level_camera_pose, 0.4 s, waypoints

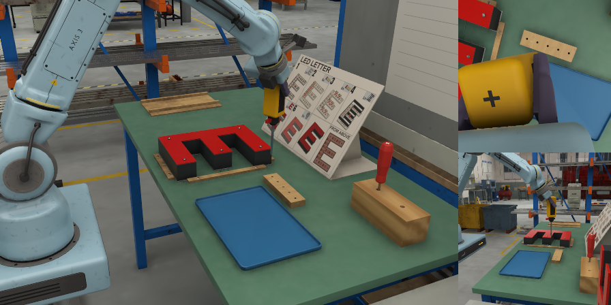R 135 328 1058, 37 80 47, 78 1 -62, 41. Base. Camera 622, 0 42 91, 100 -1 0
R534582514537580547578501438041 B500500500

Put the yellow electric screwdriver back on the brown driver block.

R561582488547580537561501421032
